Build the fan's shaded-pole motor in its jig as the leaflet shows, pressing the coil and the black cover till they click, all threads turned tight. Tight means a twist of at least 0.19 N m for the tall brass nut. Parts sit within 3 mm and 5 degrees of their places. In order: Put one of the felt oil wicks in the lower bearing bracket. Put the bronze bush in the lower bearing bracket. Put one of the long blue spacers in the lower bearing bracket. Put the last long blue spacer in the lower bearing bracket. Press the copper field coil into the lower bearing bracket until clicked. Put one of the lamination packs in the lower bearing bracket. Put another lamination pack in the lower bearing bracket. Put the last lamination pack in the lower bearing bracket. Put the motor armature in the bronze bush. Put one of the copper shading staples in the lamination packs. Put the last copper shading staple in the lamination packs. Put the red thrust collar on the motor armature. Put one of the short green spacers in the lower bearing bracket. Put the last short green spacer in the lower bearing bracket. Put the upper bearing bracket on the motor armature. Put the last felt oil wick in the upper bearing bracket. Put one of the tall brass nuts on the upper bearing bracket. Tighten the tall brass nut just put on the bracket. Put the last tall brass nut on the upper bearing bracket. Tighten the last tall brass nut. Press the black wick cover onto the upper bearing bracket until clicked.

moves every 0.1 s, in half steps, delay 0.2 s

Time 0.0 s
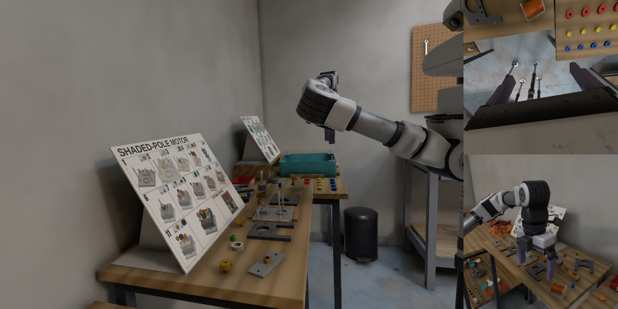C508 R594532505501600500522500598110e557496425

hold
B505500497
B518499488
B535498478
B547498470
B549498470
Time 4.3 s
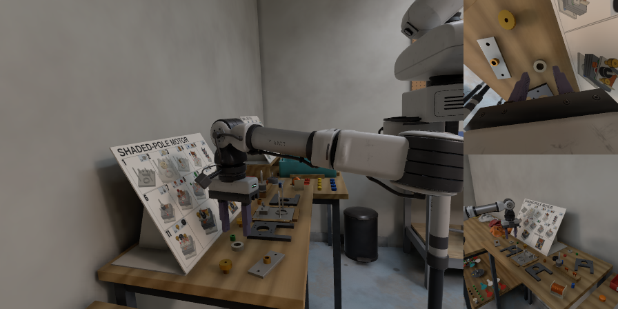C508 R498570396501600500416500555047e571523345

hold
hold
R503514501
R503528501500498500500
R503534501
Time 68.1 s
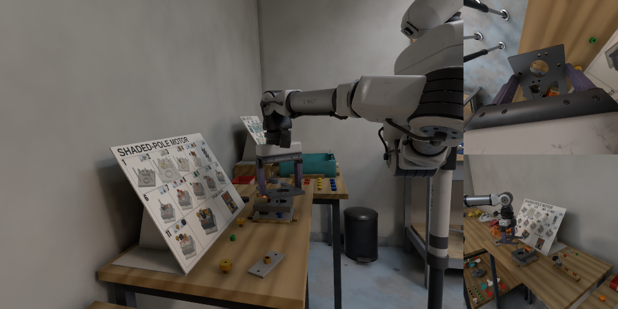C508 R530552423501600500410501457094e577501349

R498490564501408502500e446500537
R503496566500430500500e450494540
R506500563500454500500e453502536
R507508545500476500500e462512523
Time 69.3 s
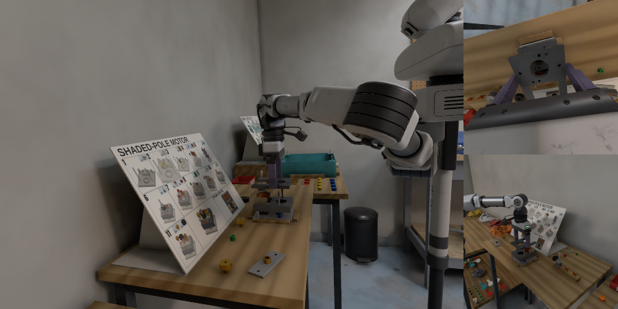C508 R530553444501600500468501405094e561504359

R500516500
R500516500
R500520500
R500526500
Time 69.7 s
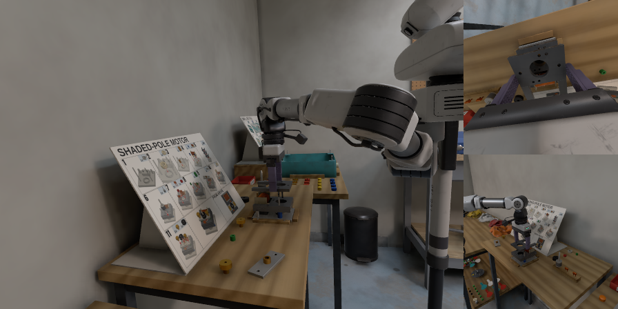C508 R530556444501600500468501405094e561505359

R500526500
R500522500
R503520501
R503532501
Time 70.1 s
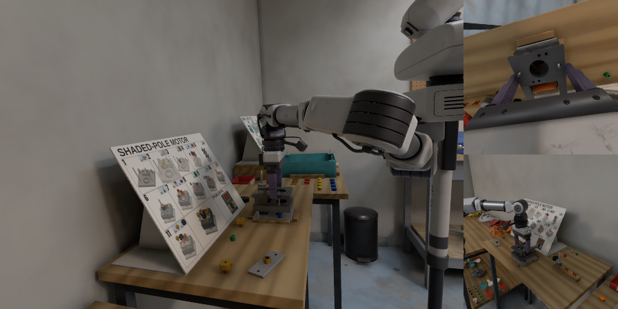C508 R530560444501600501468501405094e560506359

R502538499
R502542499
hold
hold
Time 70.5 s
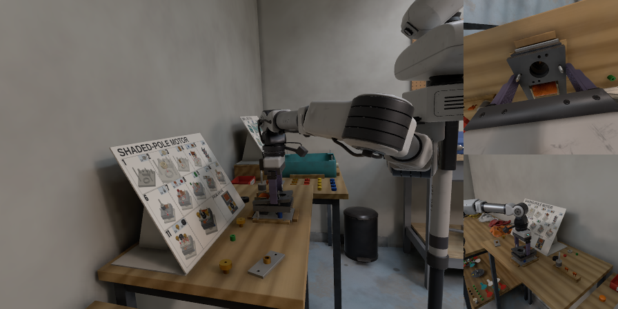C508 R530566444501600500468501405094e560509358

hold
R500502500499500498510
R500502500499500498507
hold
hold
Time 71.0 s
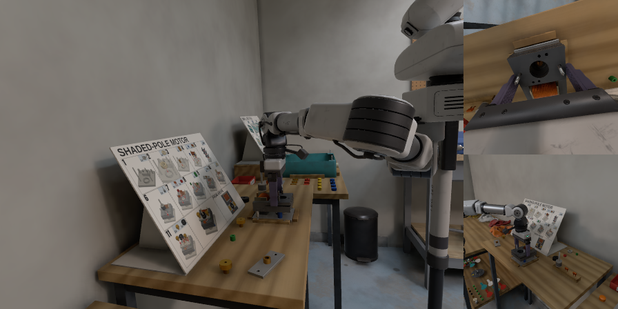C508 R531566444500600501468501405095e560509358

hold
hold
hold
hold
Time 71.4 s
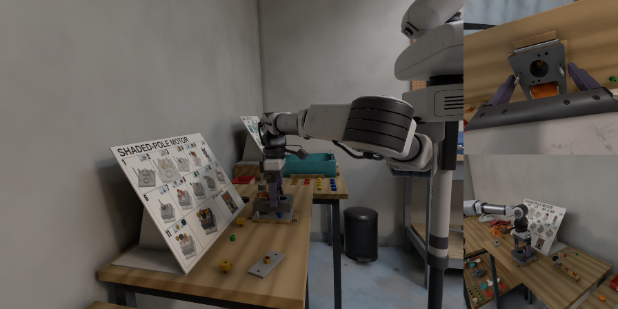C508 R531566444501600500468501405104e559509358

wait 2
R500480500
R501456502500498500500
R502432504500496500500
R500420509500490500460
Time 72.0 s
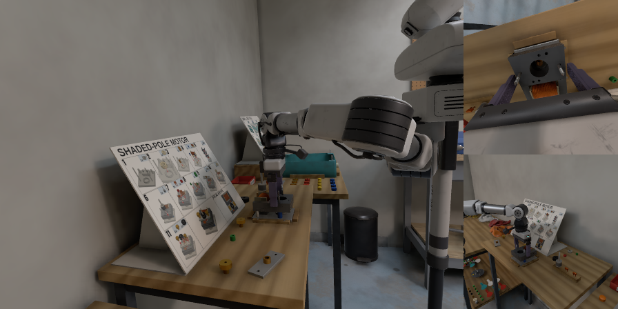C508 R531564444501600500468501405101e560507358

R497412528500474500460e495454528
R495414553500454500460e472464550
R492432586500432500500e449468577
R487456610500416500460e435476596
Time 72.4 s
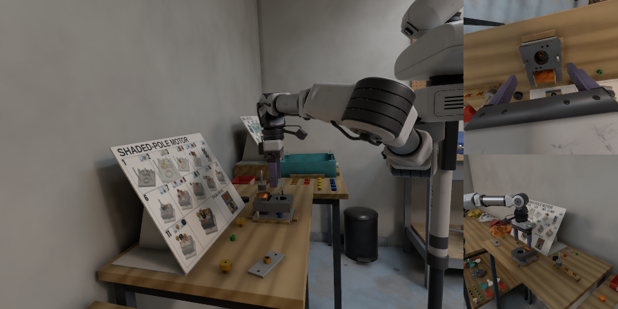C508 R530548447501600500480501402101e559499364

R486482626500406500460e428488610
R487500628500404500465e428508615
R487514628500408500500e437514615
R486524622501416502500e447518613
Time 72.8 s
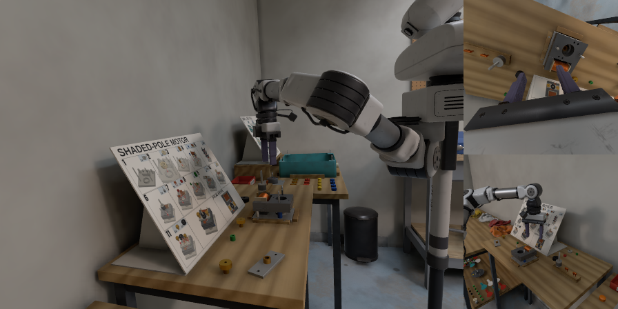C508 R528540469501600500537500407061e545496385

R490532605501434502500e463514595
R492534582501452502500
R493532549502472499500
R496526526503488501500
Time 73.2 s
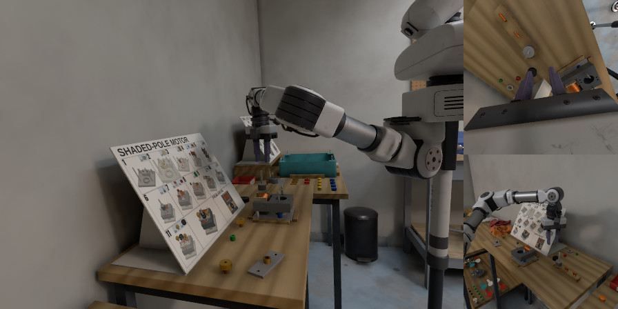C508 R526545492501600499578499438031e537499405

R497518508
R499508503500500500500
hold
hold
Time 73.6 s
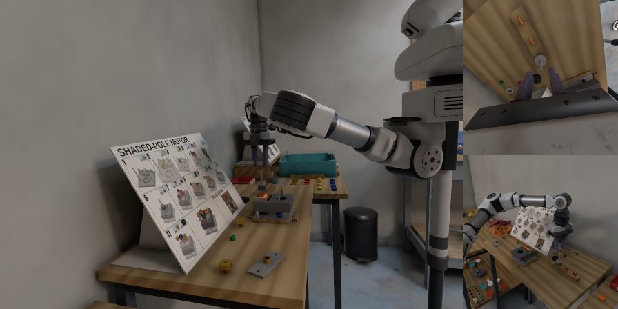C508 R525550497501600500584499445031e536500408

R502512499
R502528499501498502500
R500544500
R498548501
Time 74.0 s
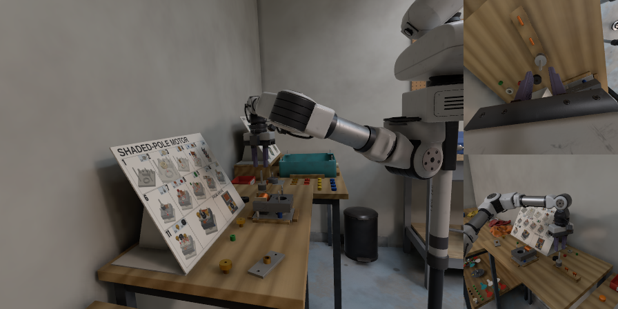C508 R525551497501600500584499445031e536500407

R501542502
R500530500
R500516500
R500508500
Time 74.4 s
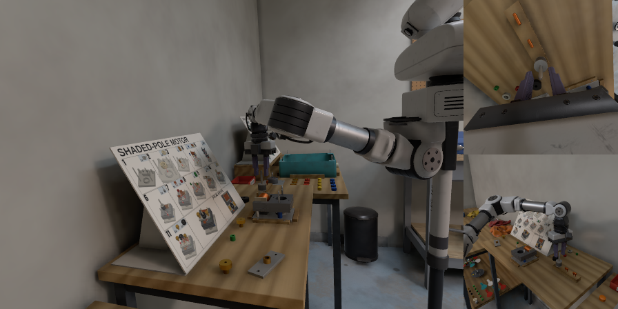C508 R525560497500600500584500446031e534504407

hold
hold
R499500498500500500468
hold
